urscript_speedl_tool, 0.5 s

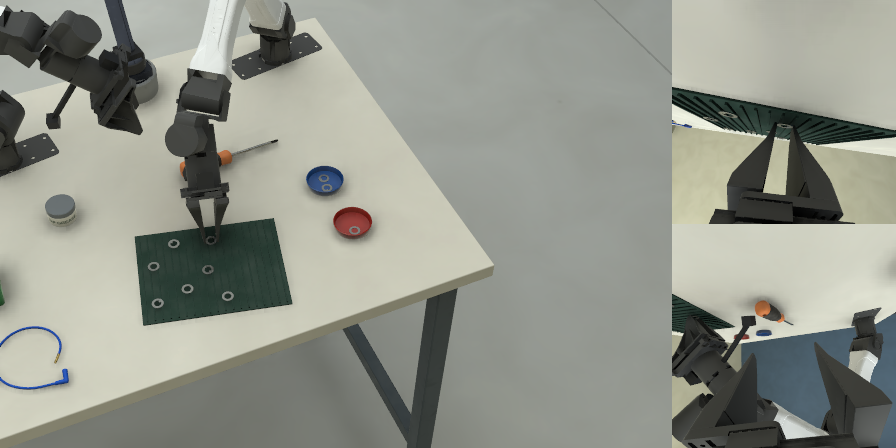R -338 1277 1427, 78 61 13, -22 8 97, 75. L -192 1382 1235, 14 72 -68, 98 0 20, 19. Camera 1398, 2 74 68, 100 -2 0

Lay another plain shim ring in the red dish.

speedl(in_tool([0.000, 0.000, 0.000, 0.00, 0.00, 0.00]), a=5) # right
rq_move(0) # right
speedl(in_tool([-0.025, 0.029, -0.035, 0.00, 0.07, 0.03]), a=5) # left
rq_move(192) # left
